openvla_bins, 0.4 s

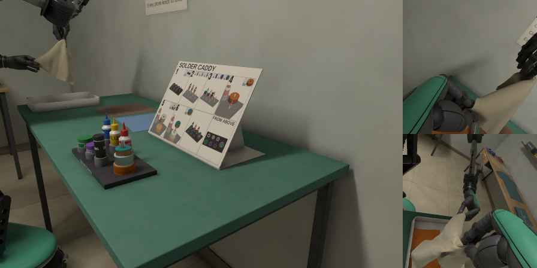R -687 -471 1423, -4 93 37, -100 -1 -9, 0, tips 11 45 121, 23 53 126, 5 58 127, -13 47 121, -27 49 109. L -830 -355 1450, 95 30 -11, -23 41 -88, 0, tips 15 -41 125, 22 -51 126, 4 -45 124, -12 -47 122, -27 -49 110. Base. Camera 334, 0 -95 -30

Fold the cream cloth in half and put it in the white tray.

141 136 128 122 160 144 0 128 128 128 128 128 128 128 128 128 128 128 128 128 128 128 123 109 128 147 101 153 0 128 128 128 128 128 128 128 128 128 128 128 128 128 128 128 128 128 128
